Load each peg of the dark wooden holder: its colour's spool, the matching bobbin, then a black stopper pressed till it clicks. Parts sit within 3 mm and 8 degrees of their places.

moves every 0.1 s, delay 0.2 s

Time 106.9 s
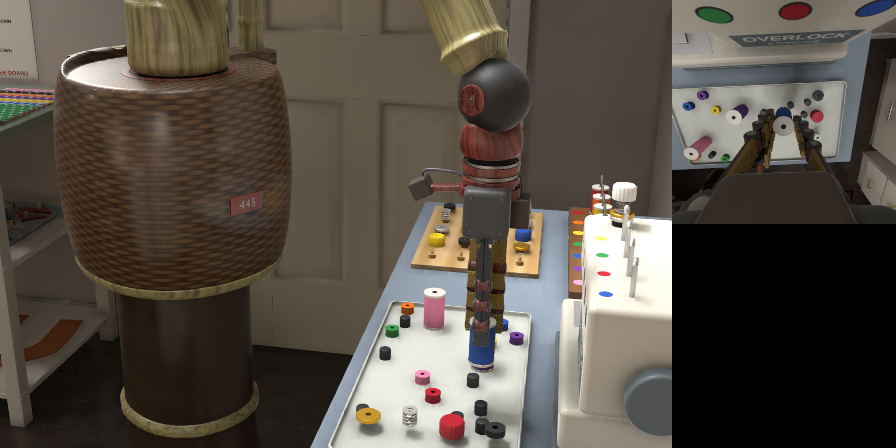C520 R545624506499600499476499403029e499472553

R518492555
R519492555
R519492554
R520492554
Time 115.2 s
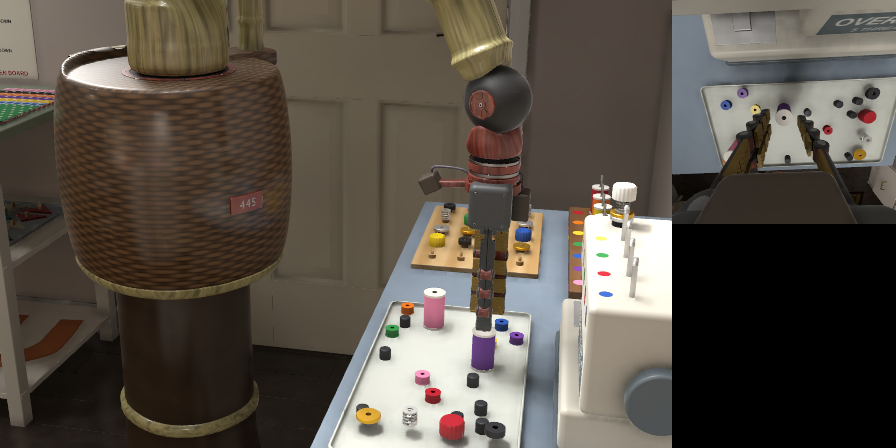C520 R548631525499600500476500403044e505473560

R499511500
R499516501
R499516500
R498513501
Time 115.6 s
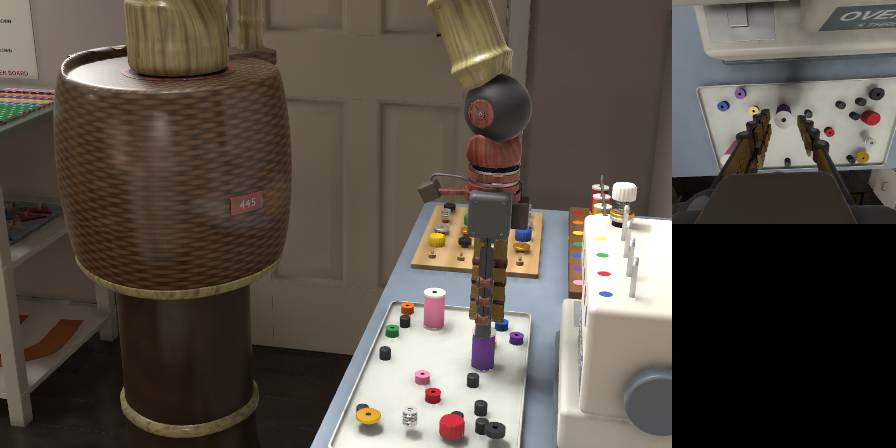C520 R549636524499600500476499403044e506477559

R498508500500500499487
R499503500
R498501500
R499499500
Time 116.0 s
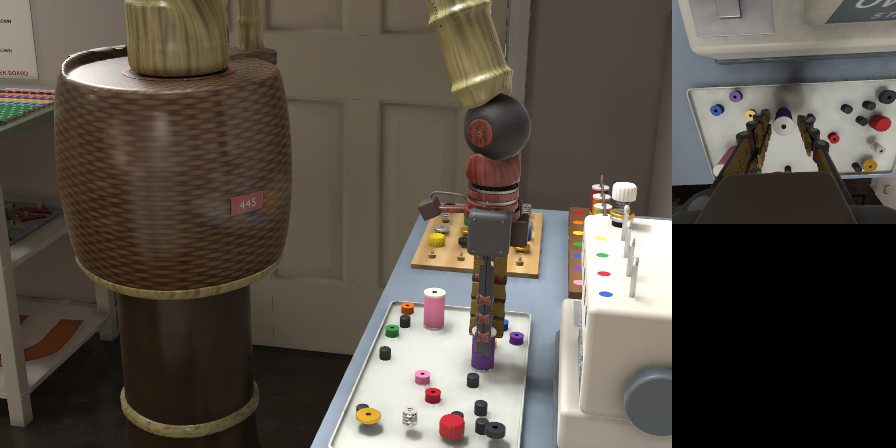C520 R548641525499600500477500403044e507480558

R499499500500500500485
hold
hold
hold
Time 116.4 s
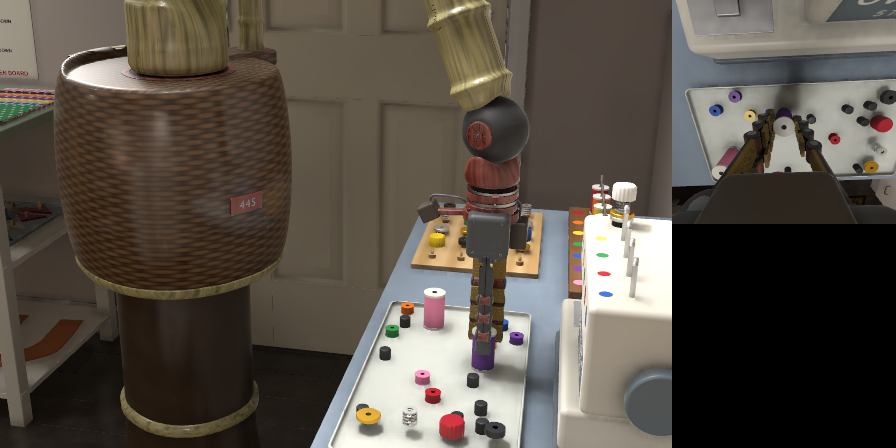C520 R548641524499600500477500403030e507481558

R500491506500500500496
R501483514
R506478528
R509479541
R515480547
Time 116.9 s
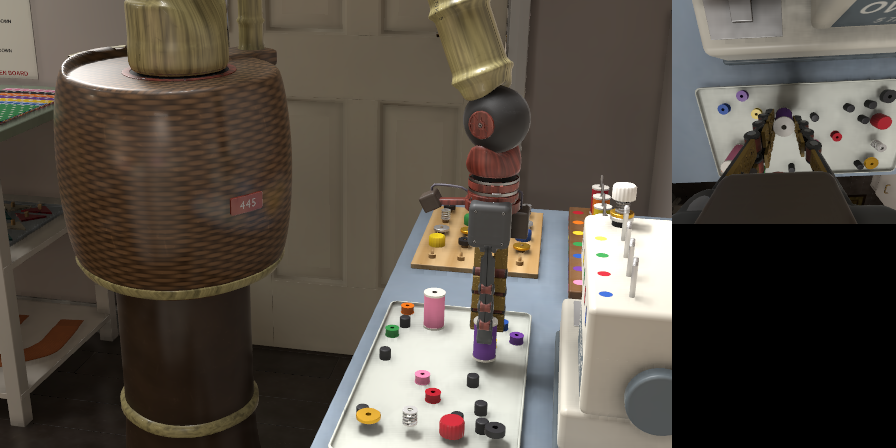C520 R550636530500600500477500403029e507476562

R519482548
R522484547
R525485545
R528485543
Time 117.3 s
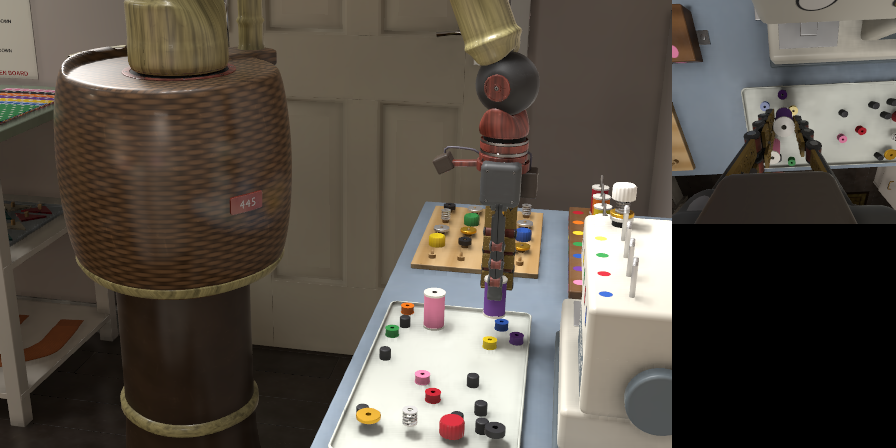C520 R557629549499600499477499403029e511469575

R531484542
R534484541
R535484539
R537485537
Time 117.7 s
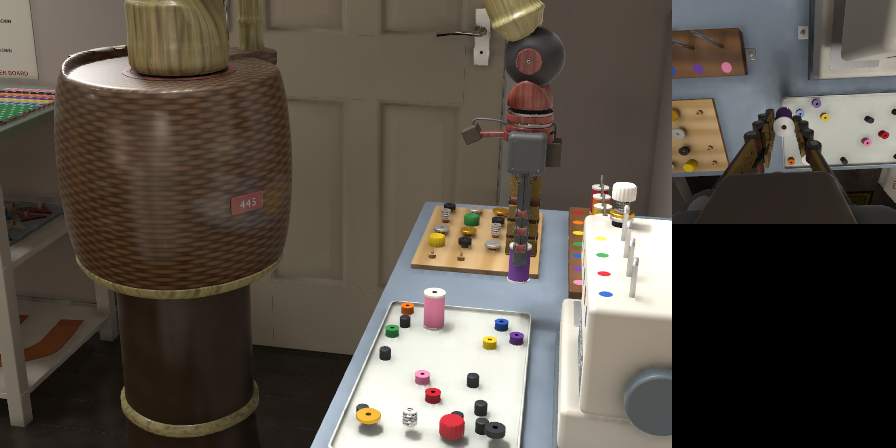C520 R570624566499600499477499403029e516466587

R538484535
R539485534
R541484532
R541486530
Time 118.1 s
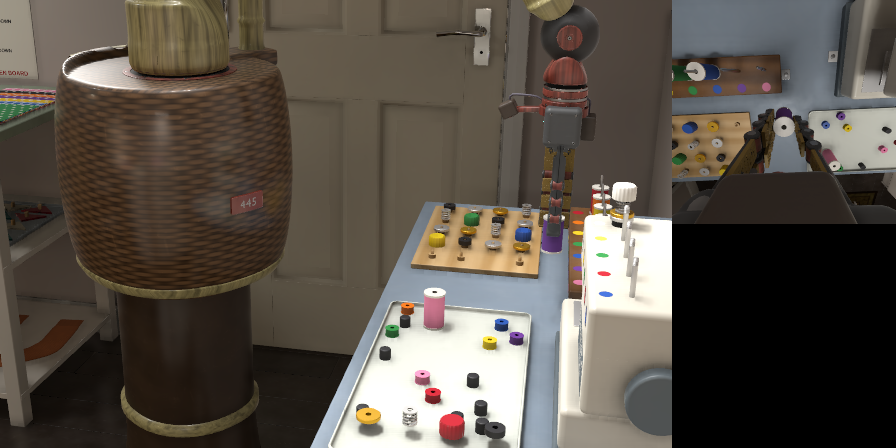C520 R586618581499600499477499403029e521467597

R540486528
R535489523
R529493519
R518499512
